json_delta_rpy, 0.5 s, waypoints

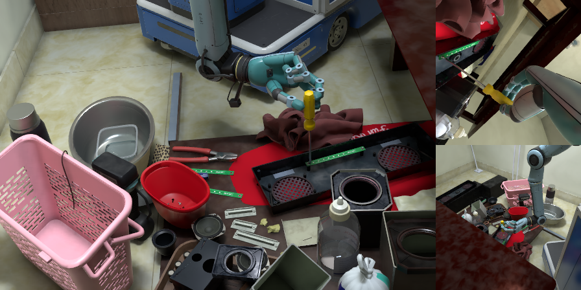R 504 526 224, 41 91 2, -91 41 -2, 17, tips 19 39 148, 29 74 150, 8 73 149, -12 51 66, -26 49 61. Camera 1322 1165 1002, -50 -58 -65, -70 71 -10

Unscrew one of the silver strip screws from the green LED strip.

{"arm": {"position": {"x": 4.4, "y": 1.8, "z": 0.5}, "rotation": {"roll": -0.2, "pitch": -0.1, "yaw": 31.9}, "grip": 0.03, "thumb": {"thumb_x": 4.6, "thumb_y": 30.0, "thumb_z": -12.0}, "index": {"index_x": -3.1, "index_y": -17.8, "index_z": -6.4}, "middle": {"middle_x": -1.1, "middle_y": -14.2, "middle_z": -7.6}, "ring": {"ring_x": -0.2, "ring_y": 0.3, "ring_z": -0.3}, "little": {"little_x": 0.8, "little_y": -0.8, "little_z": 0.8}}}
